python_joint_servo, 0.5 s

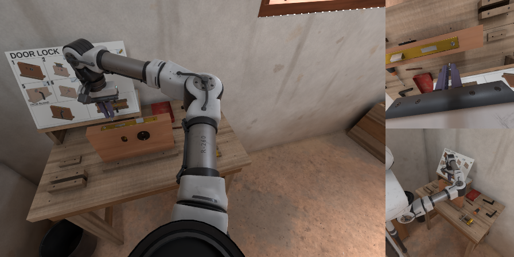R joints 15 100 -84 84 -81 96 -121, 750 263 218, 0 1 -100, -18 98 1, 8. Torso joints 690. Base. Camera 250 -7 642, 68 -6 -73, -9 -100 0
arm.servo_j([0.269, 1.737, -1.468, 1.462, -1.417, 1.682, -2.115])
arm.gripper.move(0.008)
torso.move(0.690)
base.move(0.000, 0.000, 0.000)

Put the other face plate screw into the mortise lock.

arm.servo_j([0.548, 1.771, -1.381, 1.624, -1.357, 1.741, -2.211])
arm.gripper.move(0.000)
